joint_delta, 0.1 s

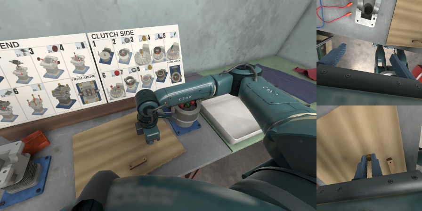R joints 78 35 -95 118 -104 85 -3, 359 -95 859, 0 0 -100, -100 4 0, 11. L joints 129 78 -93 124 -63 114 -129, 299 330 1127, 0 0 -100, 0 -100 0, 110. Torso joints 379. Base. Camera 105 -30 1310, 66 -27 -70, -37 -93 0

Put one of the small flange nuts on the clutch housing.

R548550514509557513194489
